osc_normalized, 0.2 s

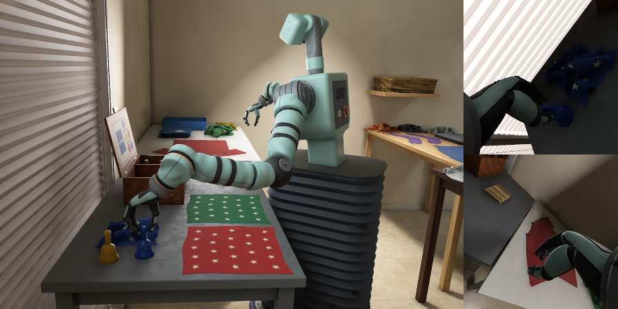R 452 -308 188, 0 0 -100, 94 34 0, 23, tips 13 21 105, 18 57 105, 4 57 106. L 248 745 74, 0 0 -100, -92 -39 0, 26, tips 13 -20 105, 18 -58 105, 4 -58 105. Base. Camera -344 1395 478, 46 -86 -24, -88 -48 3

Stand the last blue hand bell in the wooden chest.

[0.000, 0.000, 0.000, 0.000, 0.000, 0.000, 0.42, 0.000, 0.000, 0.000, 0.000, 0.000, 0.000, 0.000, 0.000, 0.000, -0.003, 0.004, -0.029, 0.000, 0.000, 0.000, 0.35, 0.000, 0.000, 0.000, 0.000, 0.000, 0.000, 0.000, 0.000, 0.000, 0.000, 0.000, 0.000]
